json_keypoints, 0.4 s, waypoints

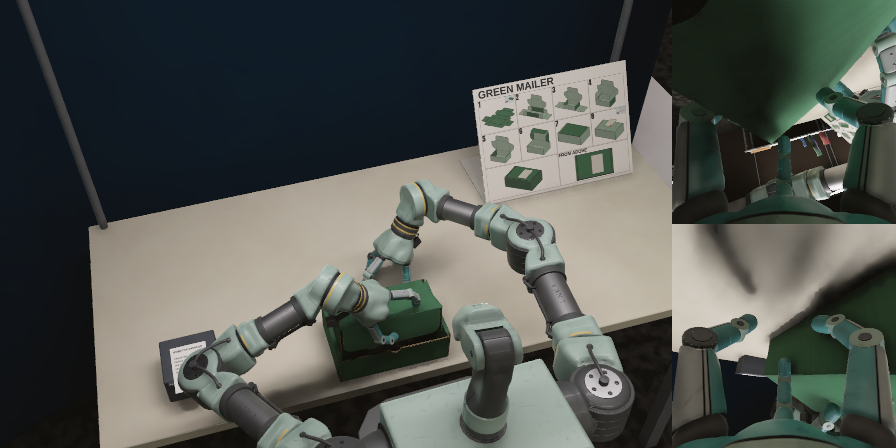R 594 -16 50, -21 51 -83, -98 -8 20, 69, tips 0 -42 147, 36 23 146, -36 22 146. L 451 -16 130, 20 -62 -76, 92 38 -7, 80, tips 0 49 147, 42 -25 147, -40 -23 147. Base. Camera -507 337 1409, 69 -17 -70, -28 -96 -4
{"right": {"points": [618.5, -76.9, 150.1, 637.0, -12.3, 41.2, 550.0, -18.9, 58.9], "thumb": [0.0, -42.3, 147.0], "index": [36.1, 23.0, 146.1], "middle": [-36.5, 21.9, 146.3]}, "left": {"points": [427.7, 58.0, 221.2, 497.5, 3.0, 126.2, 405.1, -35.3, 133.4], "thumb": [0.0, 48.6, 146.5], "index": [42.4, -25.2, 146.9], "middle": [-40.4, -23.0, 146.9]}, "base": [0.0, 0.0, 0.000]}

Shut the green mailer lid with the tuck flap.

{"right": {"points": [618.3, -76.8, 149.9, 637.0, -12.2, 41.0, 549.8, -18.6, 58.7], "thumb": [0.0, -42.4, 147.0], "index": [36.1, 23.6, 147.1], "middle": [-36.5, 21.0, 146.5]}, "left": {"points": [426.9, 39.4, 231.4, 479.0, 0.9, 118.7, 385.2, -30.8, 130.3], "thumb": [0.0, 46.5, 146.5], "index": [40.8, -23.7, 146.9], "middle": [-42.3, -24.4, 146.9]}, "base": [-0.1, -0.1, 0.000]}
